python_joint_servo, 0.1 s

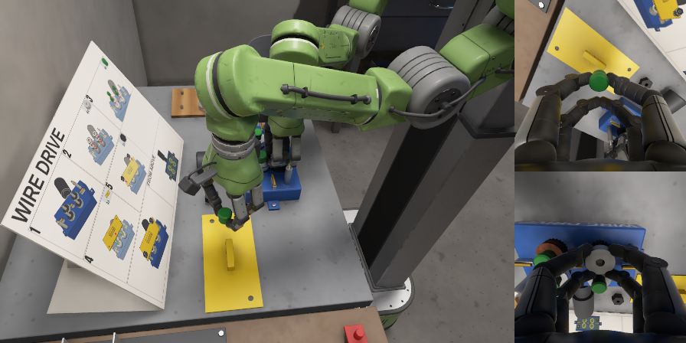R joints -49 -2 30 85 119 149 74, 347 105 74, 0 0 -100, -6 100 0, 18, tips 20 -16 145, 18 18 145, -18 13 144, -18 -13 144. L joints 12 -25 81 52 128 137 -119, 463 278 126, 0 1 -100, 56 -83 0, 12, tips 18 12 145, 18 -16 146, -18 -5 143, -18 5 143. Torso joints 811. Base. Camera 498 650 635, -13 -66 -74, -99 13 6
right.servo_j([-0.850, -0.027, 0.525, 1.477, 2.077, 2.598, 1.298])
right.gripper.move(0.018)
right.move_thumb(0.020, -0.016, 0.145)
right.move_index(0.018, 0.018, 0.145)
right.move_middle(-0.018, 0.013, 0.144)
right.move_ring(-0.018, -0.013, 0.144)
left.servo_j([0.203, -0.443, 1.417, 0.902, 2.232, 2.391, -2.080])
left.gripper.move(0.012)
left.move_thumb(0.018, 0.012, 0.145)
left.move_index(0.018, -0.016, 0.146)
left.move_middle(-0.018, -0.005, 0.143)
left.move_ring(-0.018, 0.005, 0.143)
torso.move(0.811)
base.move(0.000, 0.000, 0.000)

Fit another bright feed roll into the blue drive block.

right.servo_j([-0.847, -0.016, 0.502, 1.476, 2.099, 2.573, 1.316])
right.gripper.move(0.004)
right.move_thumb(0.017, 0.014, 0.127)
right.move_index(0.021, -0.027, 0.114)
right.move_middle(-0.015, -0.024, 0.119)
right.move_ring(-0.015, 0.024, 0.119)
left.servo_j([0.204, -0.434, 1.413, 0.895, 2.233, 2.390, -2.080])
left.gripper.move(0.000)
left.move_thumb(0.018, -0.016, 0.128)
left.move_index(0.018, 0.028, 0.116)
left.move_middle(-0.018, 0.030, 0.117)
left.move_ring(-0.018, -0.030, 0.117)
